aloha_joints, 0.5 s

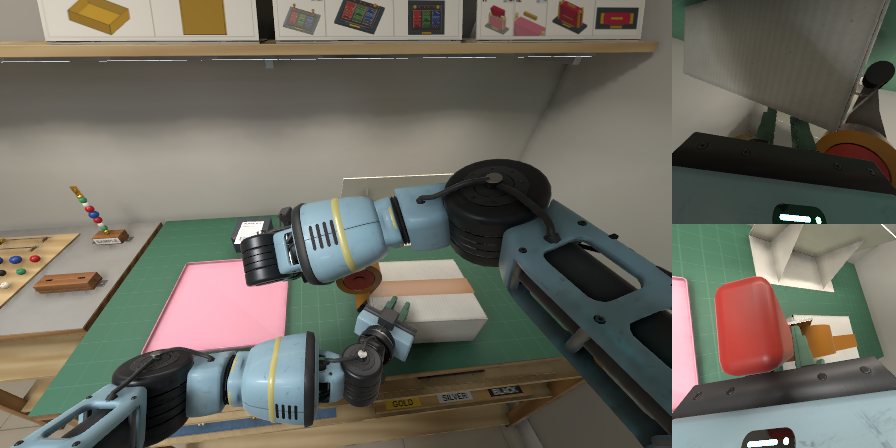R joints 110 -5 -112 84 58 -99 -102, 531 -10 215, 61 -47 -63, 1 -80 60, 22. L joints 63 5 -93 92 -25 -54 84, 461 -173 117, 78 -57 -27, 59 81 -1, 20. Torso joints 491. Base. Camera 134 -4 627, 78 -5 -62, -6 -100 0
[1.096, 0.085, -1.620, 1.614, -0.431, -0.947, 1.464, 0.18, 1.923, -0.083, -1.963, 1.473, 1.018, -1.727, -1.786, 0.20, 0.491, 0.000, 0.000, 0.000]

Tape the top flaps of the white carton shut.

[1.097, 0.086, -1.623, 1.606, -0.406, -0.945, 1.458, 0.18, 1.927, -0.134, -1.945, 1.408, 1.034, -1.754, -1.815, 0.00, 0.491, 0.000, 0.000, 0.000]
